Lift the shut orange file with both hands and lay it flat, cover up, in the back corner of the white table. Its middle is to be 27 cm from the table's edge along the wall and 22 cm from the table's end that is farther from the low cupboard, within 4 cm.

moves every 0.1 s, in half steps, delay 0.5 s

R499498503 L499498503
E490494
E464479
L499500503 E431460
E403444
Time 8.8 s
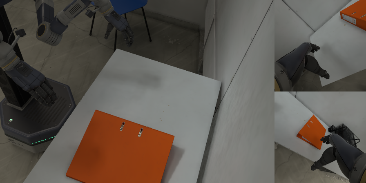C550 R429677392500600500593500464096t515488623i521606624m504606625r487607622l472604602e343673389 L491692487500600500407500536096t515512623i521394624m504394625r487393622l472396602e411692492

E392437
E400442
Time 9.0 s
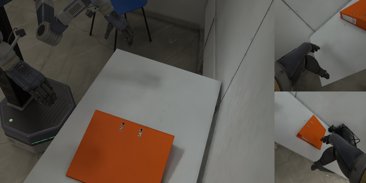C550 R429677392500600500593500464096t515488623i521606624m504606625r487607622l472604602e343673389 L491692487500600500407500536096t515512623i521394624m504394625r487393622l472396602e411692492

E427457
hold
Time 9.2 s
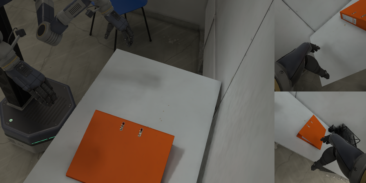C550 R429677392500600500593500464096t515488623i521606624m504606625r487607622l472604602e343673389 L491692487500600500407500536096t515512623i521394624m504394625r487393622l472396602e412692492

hold
hold
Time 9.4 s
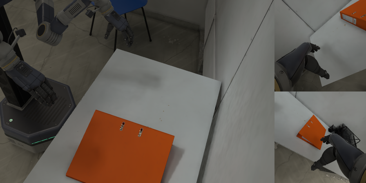C550 R429677392500600500593500464096t515488623i521606624m504606625r487607622l472604602e343673389 L491692487500600500407500536096t515512623i521394624m504394625r487393622l472396602e412692492

hold
hold
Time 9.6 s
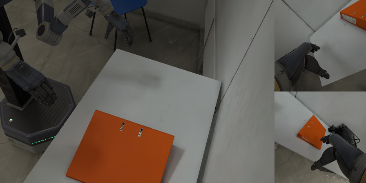C550 R429677392500600500593500464096t515488623i521606624m504606625r487607622l472604602e343673389 L491692487500600500407500536096t515512623i521394624m504394625r487393622l472396602e412692492

hold
hold
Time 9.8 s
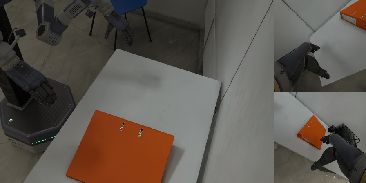C550 R429677392500600500593500464096t515488623i521606624m504606625r487607622l472604602e343673389 L491692487500600500407500536096t515512623i521394624m504394625r487393622l472396602e412692492

E509503
E532511
E562520
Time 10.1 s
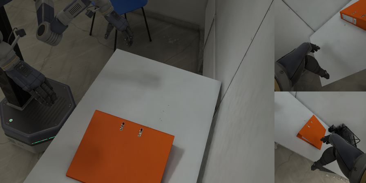C550 R429677392500600500593500464096t515488623i521606624m504606625r487607622l472604602e343673389 L491692487500600500407500536096t515512623i521394624m504394625r487393622l472396602e412692492

E584527
E586527
E565520
hold
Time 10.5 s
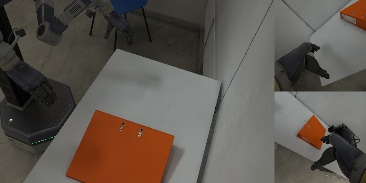C550 R429677392500600500593500464096t515488623i521606624m504606625r487607622l472604602e343673389 L491692487500600500407500536096t515512623i521394624m504394625r487393622l472396602e412692492

hold
hold
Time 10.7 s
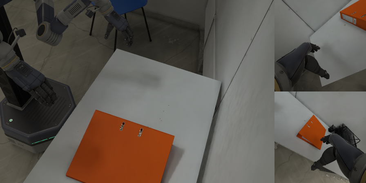C550 R429677392500600500593500464096t515488623i521606624m504606625r487607622l472604602e343673389 L491692487500600500407500536096t515512623i521394624m504394625r487393622l472396602e412692492

hold
hold
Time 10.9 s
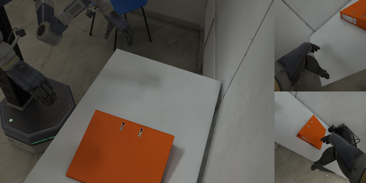C550 R429677392500600500593500464096t515488623i521606624m504606625r487607622l472604602e343673389 L491692487500600500407500536096t515512623i521394624m504394625r487393622l472396602e412692492

hold
hold
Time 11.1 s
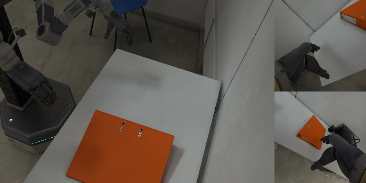C550 R429677392500600500593500464096t515488623i521606624m504606625r487607622l472604602e343673389 L491692487500600500407500536096t515512623i521394624m504394625r487393622l472396602e412692492

R499504503 L499504503
R499518503e500520500 L499518503e500520500
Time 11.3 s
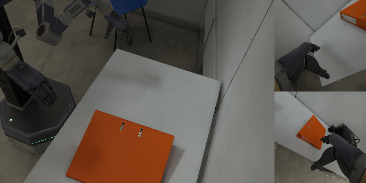C550 R429677392500600500593500464096t515488623i521606624m504606625r487607622l472604602e343673389 L491692487500600500407500536096t515512623i521394624m504394625r487393622l472396602e412692492

R498534504e500538500 L498536504e500536500
R498544501e500548500 L498546501e500546500
R498548501e500550500 L498548501e500548500
R499546503e500548500 L499546503e500548500
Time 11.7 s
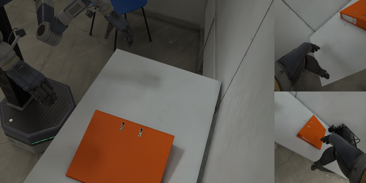C550 R429677392500600500593500464096t515488623i521606624m504606625r487607622l472604602e343673389 L491692487500600500407500536096t515512623i521394624m504394625r487393622l472396602e412692492

R499536503e503540501 L499536503e503540501
R499520503e504526500 L499522503e504526500
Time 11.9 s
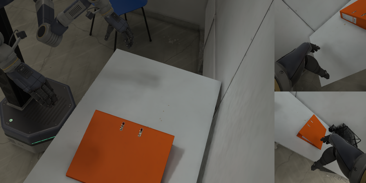C550 R429679392500600500593500464096t515488623i521606624m504606625r487607622l472604602e343674389 L491694487500600500407500536096t515512623i521394624m504394625r487393622l472396602e411693492

hold
R498498504
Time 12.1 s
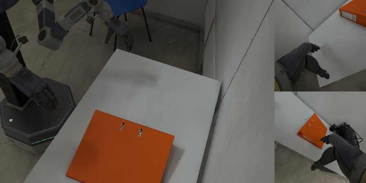C550 R429686392500600500593500464096t515488623i521606624m504606625r487607622l472604602e343680389 L491701487500600500407500536096t515512623i521394624m504394625r487393622l472396602e411699492

L498498504
hold
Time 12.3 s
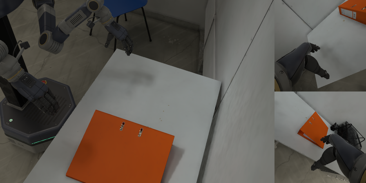C550 R429691392500600500593500464096t515488623i521606624m504606625r487607622l472604602e343685389 L491706487500600500407500536096t515512623i521394624m504394625r487393622l472396602e411704492

hold
R503508505495504496500t500507501i500493501m500492500r500493500l500495503
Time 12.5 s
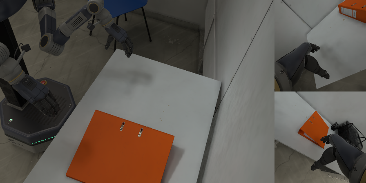C550 R429693392500600500593500464096t515488623i521606624m504606625r487607622l472604602e343688389 L491708487500600500407500536096t515512623i521394624m504394625r487393622l472396602e411707492

R507516507493508493500t500512501i500488501m500488500r500488500l500491505
R509524511490512487500t500512501i500487501m500488500r500488500l500491504
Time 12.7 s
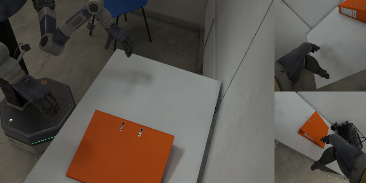C550 R429692392500600500593500464096t515488623i521606624m504606625r487607622l472604602e343688389 L491708487500600500407500536096t515512623i521394624m504394625r487393622l472396602e412707492

R513532513485516483500t500512500i500489500m500488500r500488500l501490504
R519538516481520481500t500512500i500489500m500488500r500488500l501492503
R522542517480522479500t500512500i500489500m500488500r500488500l500487502
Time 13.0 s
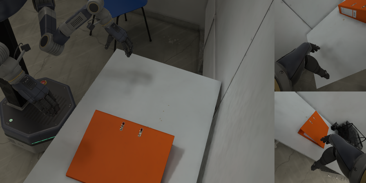C550 R429692392500600500593500464096t515488623i521606624m504606625r487607622l472604602e343688389 L491708487500600500407500536096t515512623i521394624m504394625r487393622l472396602e411707492

R522546517480522479500t500512500i500489500m500488500r500488500l500486501
R522546517480522479500t500511500i500490500m500489500r500489500e509520499 Le500500500
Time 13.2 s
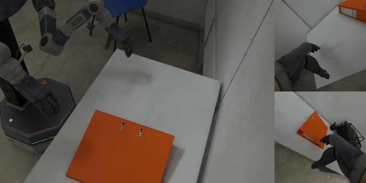C550 R430694392502600497592497461089t515495624i521598626m504599625r488600622l472600605e343690389 L491708487500600500407500536096t515512623i521394624m504394625r487393622l472396602e411707492

R523544518479522478500t500507499i500496499m500498499r500495500l500497499
R524544516479524478500t500499500i500497500m500497500r500497500l500499500
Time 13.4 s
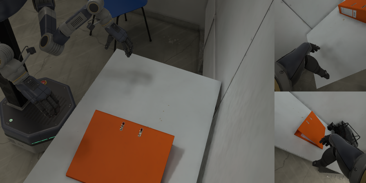C550 R431698393508599491589489456075t515502624i521591626m504592625r488593622l472594607e341693389 L491708487500600500407500536096t515512623i521394624m504394625r487393622l472396602e411707492

R526544512479524478500t500502500i500497500m500498500l500499500
R528544511479522478500t501515497i500490498m500494499
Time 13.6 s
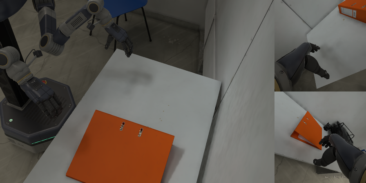C550 R434703394515597483584479450059t515510624i521583626m504584625r488584622l473587610e341696389 L491708487500600500407500536096t515512623i521394624m504394625r487393622l472396602e411707492

R528544511480522479500t500505500i500497500m500499500e561526507
R530542510480522479500t500498500i500502500e568524512
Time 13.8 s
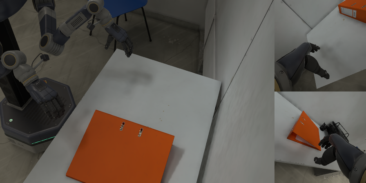C550 R437707395519595476579471446049t515515624i521578626m504579625r488579622l473579610e342698389 L491708487500600500407500536096t515512623i521394624m504394625r487393622l472396602e411707492

R530538507482522478500i500505501e564528512
R528534504483520480500
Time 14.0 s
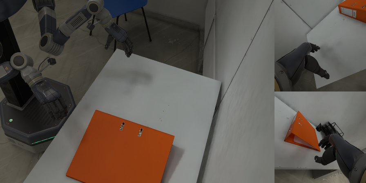C550 R439712397524591467571460443041t515520624i521575625m504576625r488575622l473577609e345701389 L491708487500600500407500536096t515512623i521394624m504394625r487393622l472396602e411707492

R524526501483516484500
R520520502487512487500
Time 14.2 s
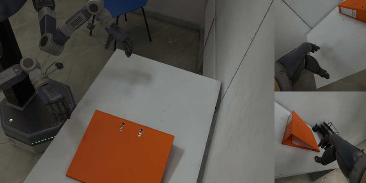C550 R444718397529585455560447440035t515522624i521571625m504573625r488574622l472576609e351704389 L491708487500600500407500536096t515512623i521394624m504394625r487393622l472396602e411707492

R514512500492510491500
R509506499495506496500
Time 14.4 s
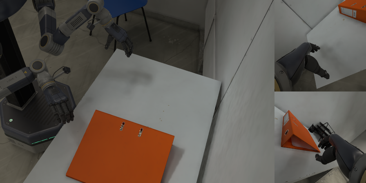C550 R447723398531579447551439439032t515525624i521570625m504573625r488574622l472576609e358707390 L491708487500600500407500536096t515512623i521394624m504394625r487393622l472396602e411707492

R503504501
R499500503499502498500
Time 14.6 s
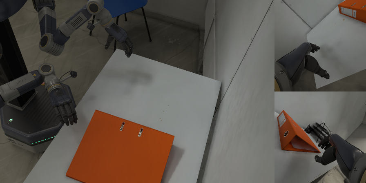C550 R451727398533572439541431440037t515521624i521573625m504573625r488574622l472576609e365710392 L491708487500600500407500536096t515512623i521394624m504394625r487393622l472396602e411707492

R499498503
hold
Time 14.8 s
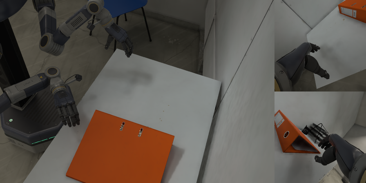C550 R453729397533567434534426442038t515520624i521573625m504574625r488574622l472576609e369712393 L491708487500600500407500536096t515512623i521394624m504394625r487393622l472396602e411707492

hold
hold
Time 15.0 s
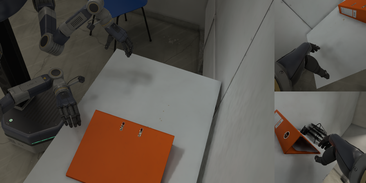C550 R454730397533565432531424443038t515520624i521573625m504573625r488574622l472576609e371713394 L491708487500600500407500536096t515512623i521394624m504394625r487393622l472396602e411707492

hold
R498496504
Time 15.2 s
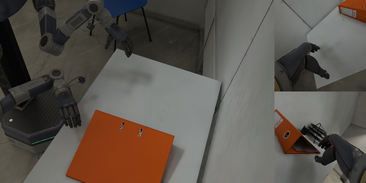C550 R454730397532565431531424443038t515520624i521573625m504573625r488574622l472576609e372714395 L491708487500600500407500536096t515512623i521394624m504394625r487393622l472396602e411707492

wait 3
R513504494
R527510486
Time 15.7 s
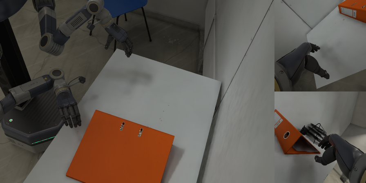C550 R454730397532565431530424443038t515520624i521573625m504573625r488574622l472576609e372714395 L491708487500600500407500536096t515512623i521394624m504394625r487393622l472396602e411707492

R537512477500498500500e512496504
R543510471e511494503
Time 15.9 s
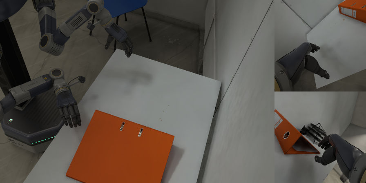C550 R454730397532565431530424443038t515520624i521573625m504573625r488574622l472576609e372714395 L491708487500600500407500536096t515512623i521394624m504394625r487393622l472396602e411707492

R542504469e514492503
R537500472e511496503
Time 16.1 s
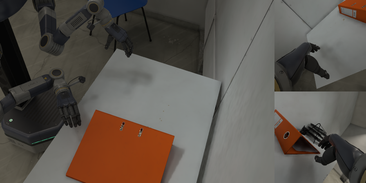C550 R455730397532565431530424443038t515520624i521573625m504573625r488574622l472576609e372714395 L491708487500600500407500536096t515512623i521394624m504394625r487393622l472396602e411707492

R530498477e509500504
R523498481t500503500i500496500m500496500r500495500l500496500e509498504
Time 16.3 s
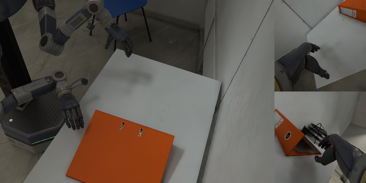C550 R458732395532565431531424443038t515520624i521573625m504573625r488574622l472576609e373714395 L491708487500600500407500536096t515512623i521394624m504394625r487393622l472396602e411707492

R518498487t500504500m500495500
R512496493t500502500i500499500m500499500l500496500
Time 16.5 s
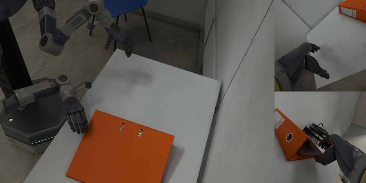C550 R462732392533565431531424443038t515520624i521573625m504574625r488574622l472576609e374713395 L491708487500600500407500536096t515512623i521394624m504394625r487393622l472396602e411707492

Rt501512498i500495499m500498499
Rt500501500i500499500m500499500
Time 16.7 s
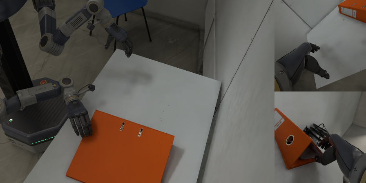C550 R467733388533565432531424443038t515520624i521573625m504573625r488574622l472576609e376713396 L491708487500600500407500536096t515512623i521394624m504394625r487393622l472396602e411707492

Rt500508498i500494499m500496499r500495500l500495500
R498498501t499498502i500499501m500498501r500496500l500497500
